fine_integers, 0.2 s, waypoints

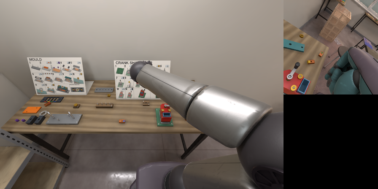R 376 17 1021, 9 -14 -99, -3 -99 14, 0, tips 21 44 80, 17 48 125, 6 44 74, -10 40 66, -22 38 60. Base. Head 0 45. Camera 22 154 1417, 71 0 -70, 0 -100 0
37576,1735,102119,29974,-306,1376,0,2128,4418,8030,1720,4776,12452,598,4382,7407,-1018,3982,6636,-2241,3840,6022,0,0,0,15,7820

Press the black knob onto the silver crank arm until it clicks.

37200,2020,101367,29980,-320,1302,0,2130,4436,7992,1723,4714,12446,597,4382,7397,-1026,4001,6663,-2223,3848,6059,3,15,0,15,7822
